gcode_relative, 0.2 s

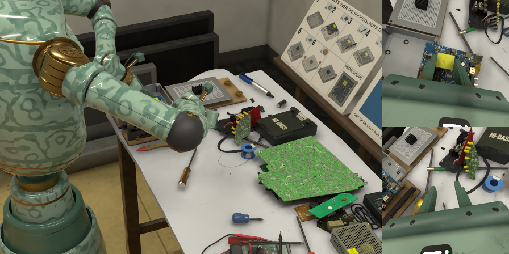R 504 -110 103, 52 53 -67, 71 -71 0, 40. L 407 82 100, 68 -3 -74, -5 -100 0, 37. Base. Camera -200 -1526 1159, 35 75 -56, 91 -42 0

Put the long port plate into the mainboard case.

T2 G91 G1 X0.0 Y0.0 Z0.0 A0.0 B0.0 C0.0 S0.5
